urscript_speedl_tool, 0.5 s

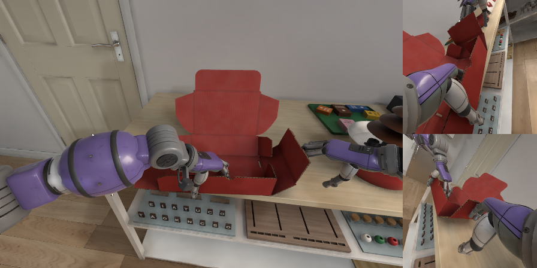R 302 364 322, -27 93 26, -68 -37 63, 72, tips 15 3 124, 21 91 125, 4 90 125, -12 91 122. L 25 423 321, 2 100 3, -83 4 -55, 96, tips 16 7 124, 21 -106 124, 4 -108 125, -13 -107 121. Base. Camera 1197, 0 60 80, 100 0 0

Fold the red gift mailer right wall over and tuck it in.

speedl(in_tool([0.034, 0.062, -0.018, -0.21, 0.08, -0.15]), a=5) # right
rq_move(63) # right
set_thumb([0.000, 0.000, 0.000]) # right
set_index([0.000, 0.000, 0.000]) # right
set_middle([0.000, 0.000, 0.000]) # right
set_ring([0.000, 0.000, 0.000]) # right
speedl(in_tool([0.000, 0.000, 0.000, 0.00, 0.00, 0.00]), a=5) # left
rq_move(0) # left
set_thumb([0.000, 0.000, 0.000]) # left
set_index([0.000, 0.000, 0.000]) # left
set_middle([0.002, 0.002, 0.001]) # left
set_ring([0.000, 0.000, 0.000]) # left
set_base([0.000, 0.000, 0.000])
